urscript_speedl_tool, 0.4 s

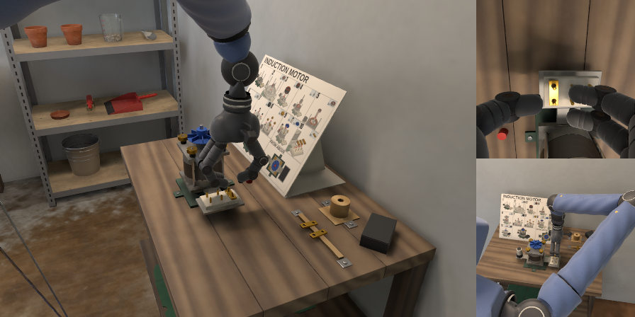R -14 458 742, -7 100 -5, -93 -8 -36, 27, tips 0 -26 158, 15 24 160, -15 24 160. Base. Camera 542, 0 47 88, 100 0 0

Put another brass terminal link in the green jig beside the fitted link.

speedl(in_tool([0.097, -0.086, -0.015, 0.04, -0.06, 0.88]), a=5)
rq_move(206)
set_thumb([0.000, 0.000, 0.000])
set_index([0.000, 0.000, 0.000])
set_middle([0.000, 0.000, 0.000])
set_base([0.000, 0.000, 0.000])
